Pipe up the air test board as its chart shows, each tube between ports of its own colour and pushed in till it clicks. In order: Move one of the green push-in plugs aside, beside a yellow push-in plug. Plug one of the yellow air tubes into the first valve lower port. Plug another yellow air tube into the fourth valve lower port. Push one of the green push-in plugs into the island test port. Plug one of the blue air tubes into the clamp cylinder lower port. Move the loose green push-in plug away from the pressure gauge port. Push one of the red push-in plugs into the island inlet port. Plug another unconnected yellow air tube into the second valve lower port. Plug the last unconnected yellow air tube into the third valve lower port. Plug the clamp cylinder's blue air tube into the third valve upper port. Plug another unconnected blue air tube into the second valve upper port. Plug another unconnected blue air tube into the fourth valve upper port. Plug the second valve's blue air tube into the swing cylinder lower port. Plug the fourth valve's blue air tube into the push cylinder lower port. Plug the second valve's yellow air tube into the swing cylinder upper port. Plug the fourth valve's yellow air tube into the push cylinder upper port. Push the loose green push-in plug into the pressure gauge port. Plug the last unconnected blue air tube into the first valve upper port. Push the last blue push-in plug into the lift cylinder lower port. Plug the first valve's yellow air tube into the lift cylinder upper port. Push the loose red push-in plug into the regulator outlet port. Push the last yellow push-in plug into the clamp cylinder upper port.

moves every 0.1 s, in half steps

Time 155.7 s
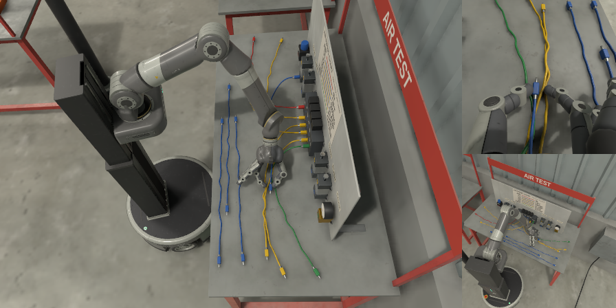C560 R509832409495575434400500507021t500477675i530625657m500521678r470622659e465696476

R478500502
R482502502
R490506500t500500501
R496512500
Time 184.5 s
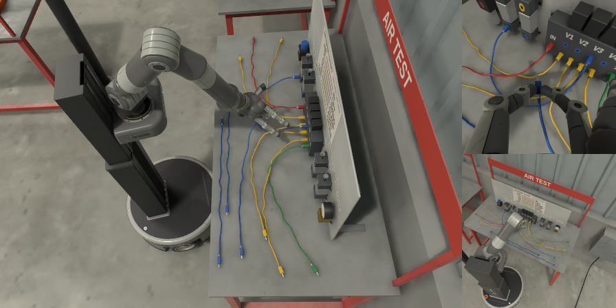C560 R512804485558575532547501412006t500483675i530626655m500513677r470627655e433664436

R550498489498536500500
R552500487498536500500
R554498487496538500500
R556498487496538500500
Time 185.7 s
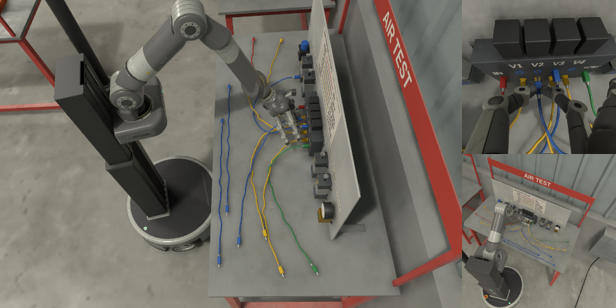C560 R542811478565576492487500401006t500483675i530626655m500513677r470627655e449673476

R498502498500500500500
hold
hold
R500500500
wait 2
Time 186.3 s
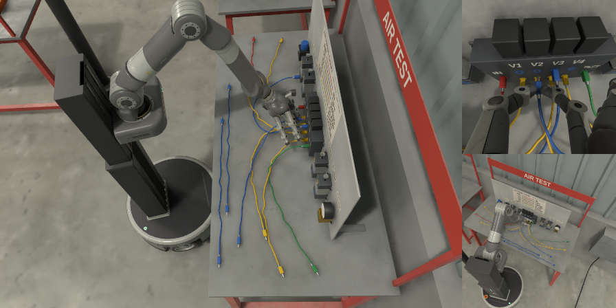C560 R542811478565576492487500401006t500483675i530626655m500513677r470627655e449673476

hold
hold
R506500500500498500500
R512502500500496500500
R514502498
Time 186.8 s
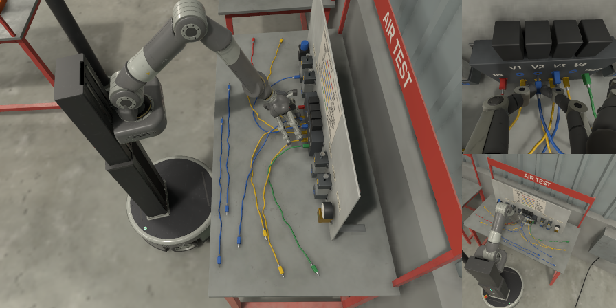C560 R544811478565576493489500401006t500483675i530626655m500513677r470627655e450673475

R512500498
R508500500
R508500502
R510500500
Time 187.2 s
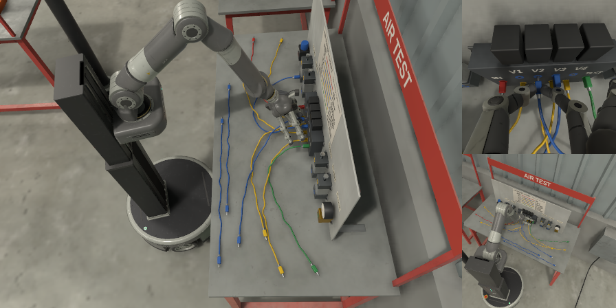C560 R545811478565576493489500401006t500483675i530626655m500513677r470627655e450674476

R510500500
hold
R506500500
hold
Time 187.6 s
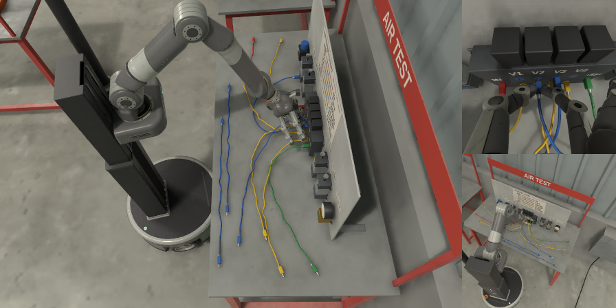C560 R546811478565576493489500401006t500483675i530626655m500513677r470627655e451674476

hold
hold
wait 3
R510502500
R516504500
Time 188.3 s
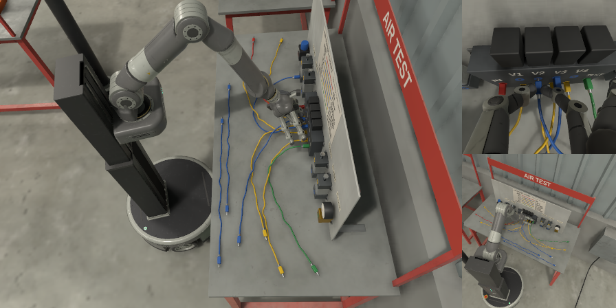C560 R546811478565576493489500401006t500483675i530626655m500513677r470627655e451675476

R520502500
R526502500
R526502498
R524504498
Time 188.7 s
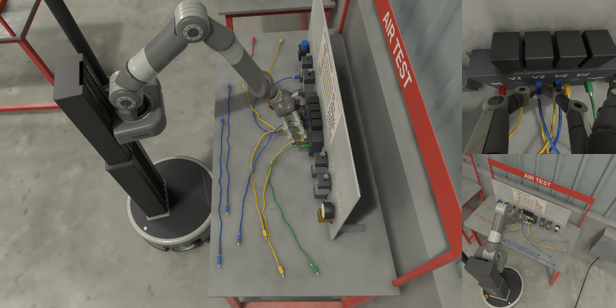C560 R548811478564576493489500401006t500484675i530626655m500513676r470627655e451675477

R520504500
R520502500
hold
R516502500
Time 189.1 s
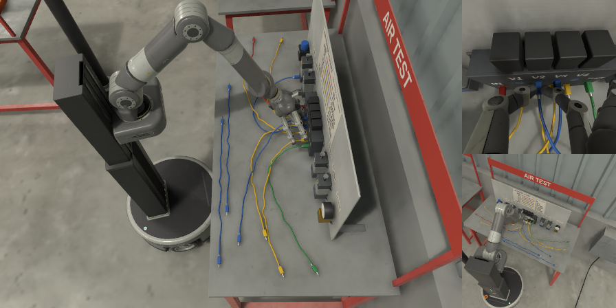C560 R548811478564576493489500401006t500484675i530626655m500513676r470627655e451675477

R510502500
R506502500
R500504500
R498504500
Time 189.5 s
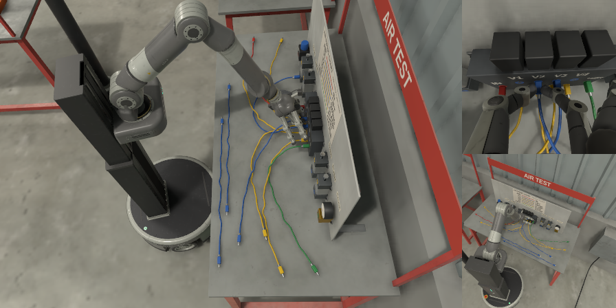C560 R548811478565576493489500401006t500484675i530626655m500513677r470627655e451675476

R498504500
hold
R498502500
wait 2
Rt500523489m500467481
R500502500t500508497m500488495
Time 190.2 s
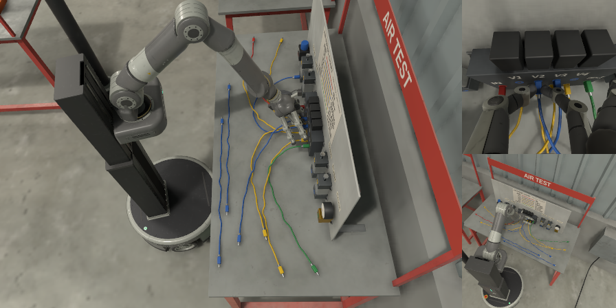C560 R548811478565576493489500401006t500483675i530626655m500513677r470627655e451675476

Rt500499500m500501500
R502500500t500498500m500501500
R502498500t500497500m500502500
R500494500500498500500t500497500m500502500
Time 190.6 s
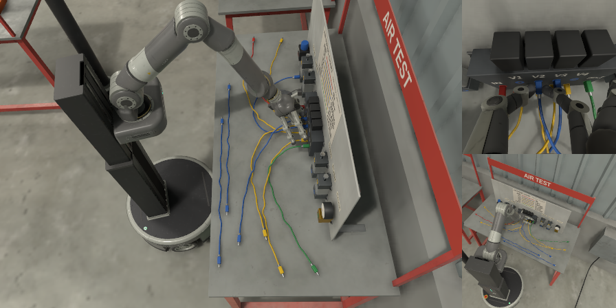C560 R548811478565576493489500401012t500481675i530626655m500516677r470627655e451675476

R488484500500496500500
R474470498500492500500t500499500
R458462499500484500500t500499500i500499501m500502500r500499501
R444462499500476500500t500499500m500503500
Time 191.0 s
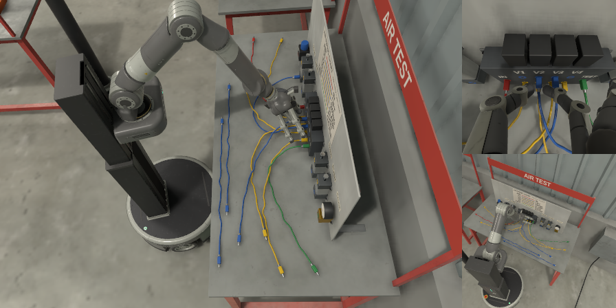C560 R544806478565576496494500400015t500479675i530626655m500517677r470627655e446669471

R434472499502470500500t500498501m500503501r500499501e459462426
R430484501502466500500i500499501r500499501e463472418
R430494503500464500500
R430500503502464500500
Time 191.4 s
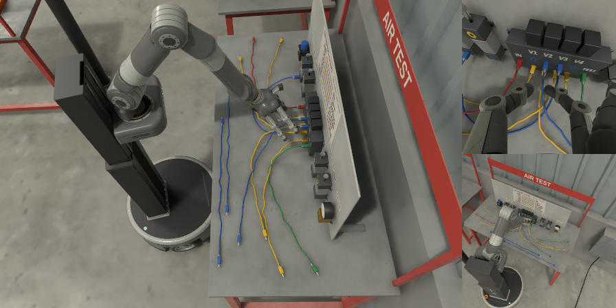C560 R527801479564575513521499402020t500477676i530625656m500521678r470625656e437662455

R430504503502464502500
R432504501502462502500
R434504503502462500500
R436504503502462500500
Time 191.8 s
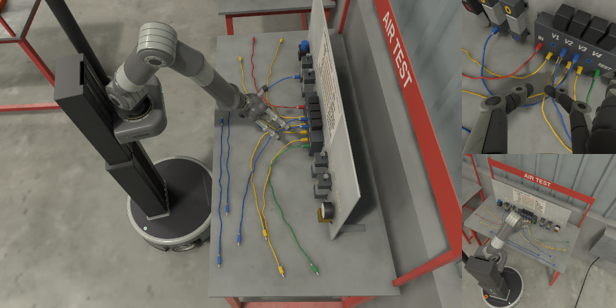C560 R512802480558576530547499412020t500477676i530625657m500521678r470625657e431662436

R438506503502462502500
R440508501504464502500
R440508501504464500500
R438508503502462500500
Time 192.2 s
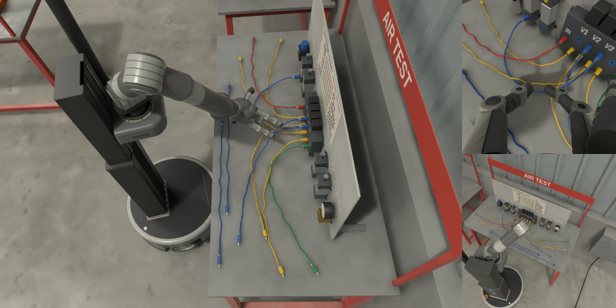C560 R497803481547576545569500428020t500477676i530625657m500521678r470625657e422669415

R438508503502462500500
R440510501502464500500
R440516501502464500500
R438522505502464502500
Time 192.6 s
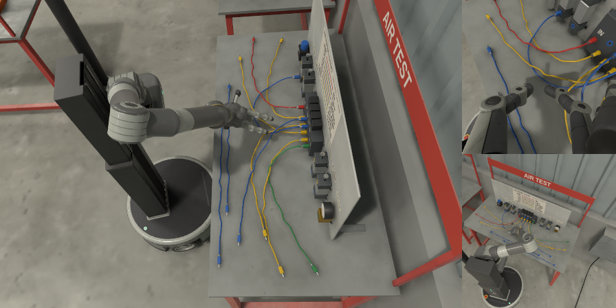C560 R483805482533576556586499450020t500477676i530625657m500521678r470625657e408689388

R436528505502464502500
R434532505502464500500
R436538505500464502500
R438542505500464502500
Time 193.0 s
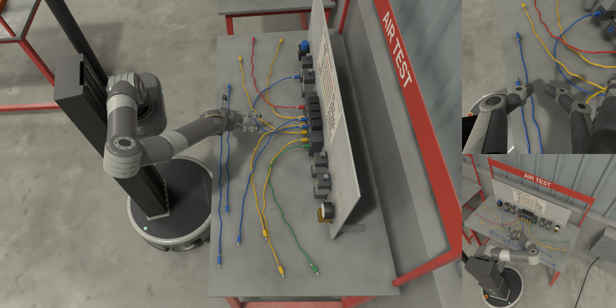C560 R468812483517575563597499475020t500477676i530625657m500521678r470625657e400709377

R446542505500466502500
R456540503500472502500
R470536504500478502500e512538494
R484532502500484502500e514532496
